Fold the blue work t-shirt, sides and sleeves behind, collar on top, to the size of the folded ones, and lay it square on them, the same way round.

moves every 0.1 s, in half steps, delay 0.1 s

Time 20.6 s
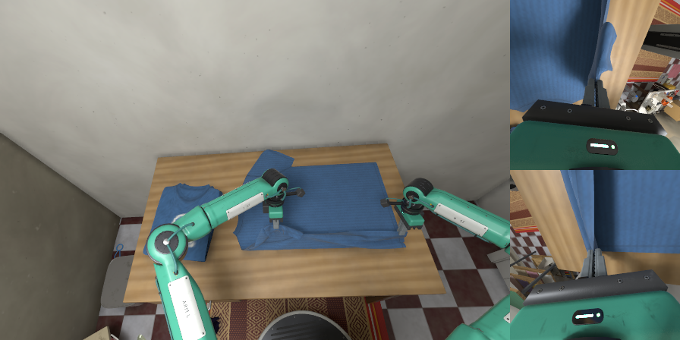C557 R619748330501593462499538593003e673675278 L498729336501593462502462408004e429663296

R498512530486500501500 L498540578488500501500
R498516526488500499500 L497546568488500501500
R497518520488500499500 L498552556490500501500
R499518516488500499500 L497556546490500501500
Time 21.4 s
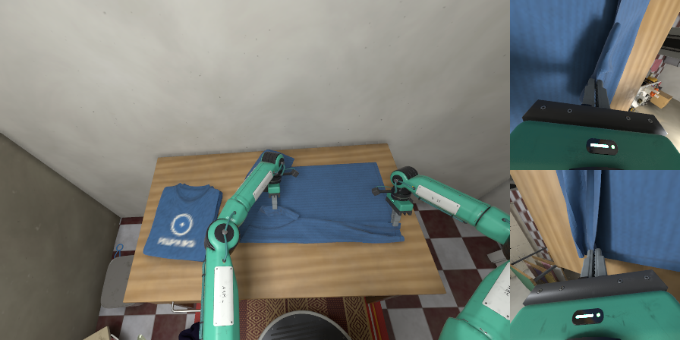C557 R619755339501584446498554584003e663677292 L497750360501584446501446416003e459687305

R498514500494500498500 L498540502494500502500
R498512500496500500500 L498532498496500500500
R500506498496500500500 L498518496498500500500
hold
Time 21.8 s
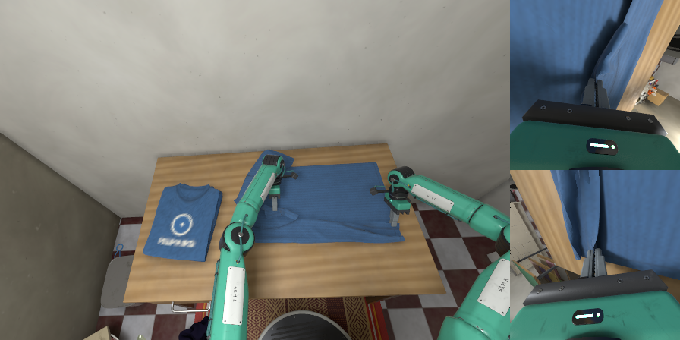C557 R619757340501582442498558582003e661678294 L497756360501582443501443418003e467693305

hold
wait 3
R498500498
hold
hold
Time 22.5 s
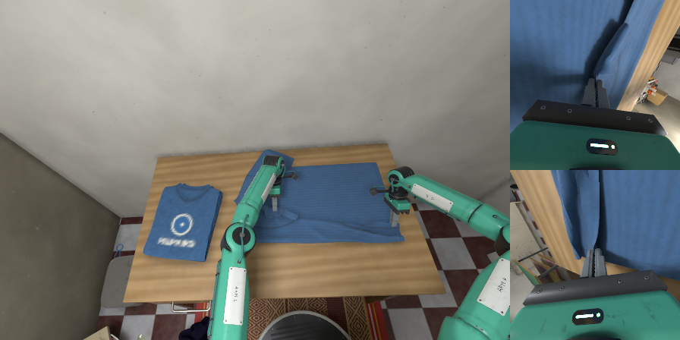C557 R619757339501582442499558582003e661678295 L497757360501582443502443418003e467693305

hold
hold
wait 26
R498500498502500500512 L498500496500500500512
R498500500502500500525 L498500496500500500525
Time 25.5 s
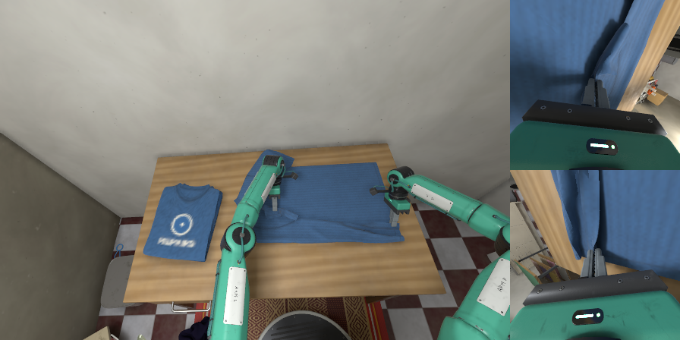C557 R619757340501582443499557582013e661678294 L497756361501582443502443418006e467693305

R500500502500500500500 L498502498
R498500504 L498502502
R497502510 L499502508
R497500516 L498500506
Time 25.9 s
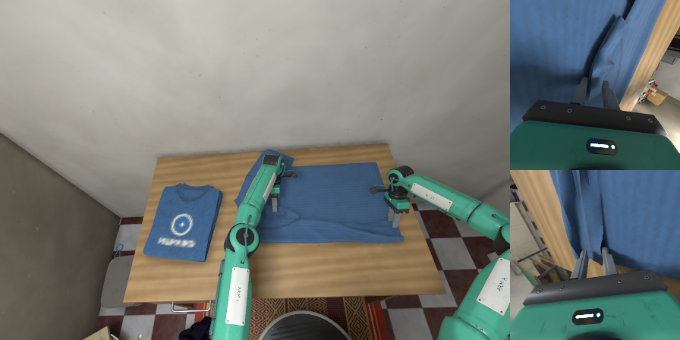C557 R619757341501582443498557582028e660678296 L497757362501582443502443418028e474696304

R499500512 L500500498e559522490
hold
hold
hold
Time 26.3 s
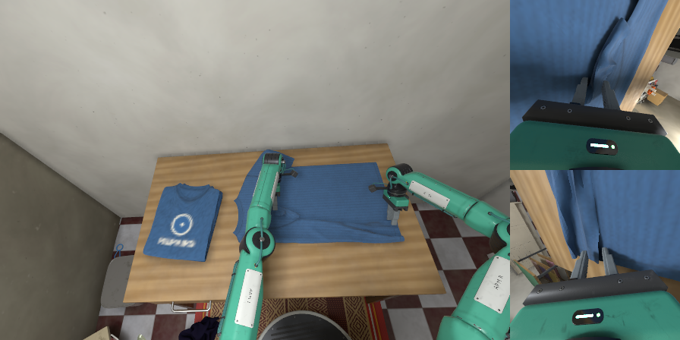C557 R619757343501582443498557582028e658679297 L497757363501582443502443418028e482699303

R500500498
hold
hold
R500500498
hold
R500500498
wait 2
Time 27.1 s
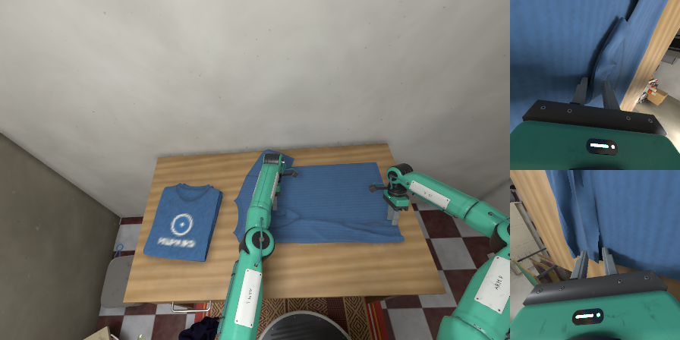C557 R619757343501582443498557582028e659679297 L497757363501582443502443418028e482698303

R498494506508500499500 L496494500508500499500e449474512
R499488514516500501504 L496484504516500499503e401446517
R496480522522500500500 L495470508522500498500
R498476530526500500503 L497466514526500500506
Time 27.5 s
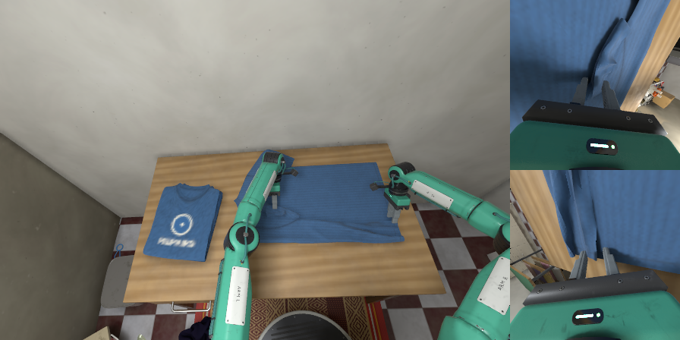C557 R619755346501587451498549587032e660677295 L497753365500587451501451413031e465689305

R499466538530500500500 L500460522532500500500
R499460544532500500503 L500456528534498499500
R498452550534500501500e505474490 L498450532534498497500
R498448550534500501500 L499450534534500497504
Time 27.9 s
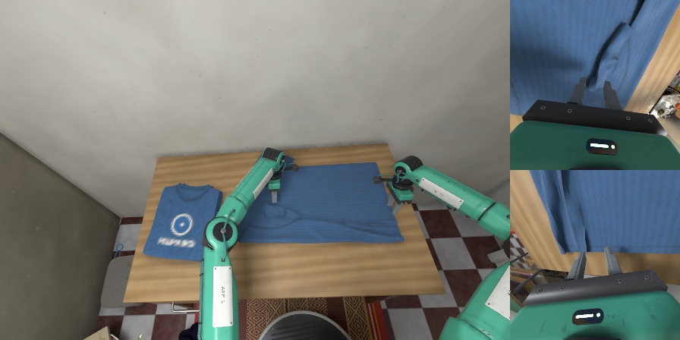C557 R619746357500597474498526596037e663672291 L497743372501597474502474403034e453676304

R498444550532500500500 L497454534532500500500
R497446546528500500503 L498456532528500500500
R497454540524500500500 L498464528524500500500e493466492
R498464532518500501500 L497472520518500501500
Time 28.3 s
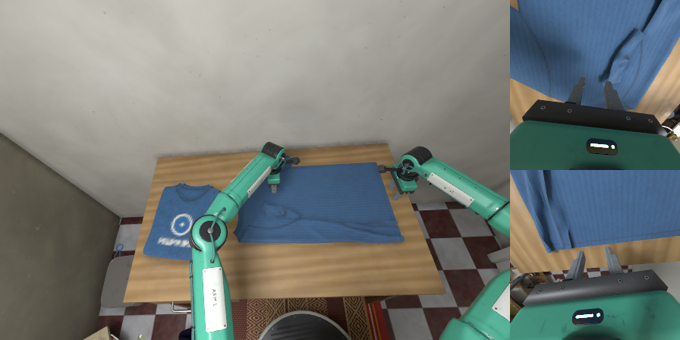C557 R619735367500600493498507600040e664669289 L497734379500600494501494400038e449670303

R499480516510500499500 L497484510510500499500
hold
hold
hold
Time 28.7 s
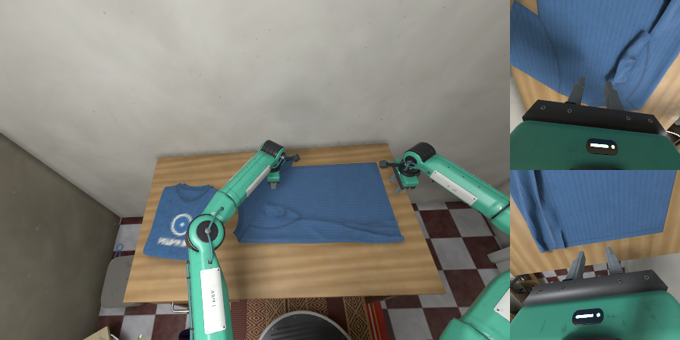C557 R619732370500600500498500600040e664668288 L497732381500600500502500400038e448666302

hold
hold
R496500496
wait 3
R496500498 L498500496
R494500496 L494500494 B501499499
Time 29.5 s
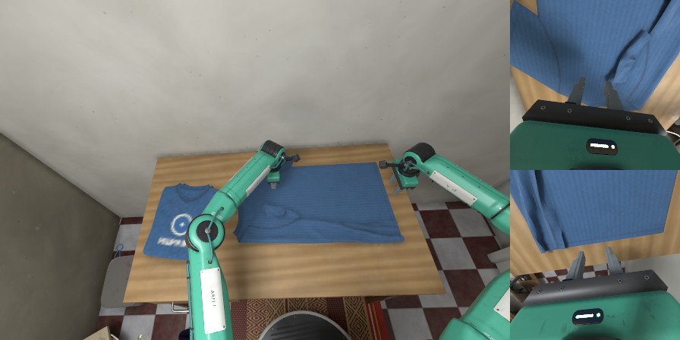C557 R619732370500600500498500600040e664668288 L497732381500600500502500400038e448666302

R490500495 L487500491 B502498497
R486500495 L485502487500498500500 B503497496
R480500496500498500500 L481502485 B504496495
R475500494500496500500 L475500484500498500500 B505495494
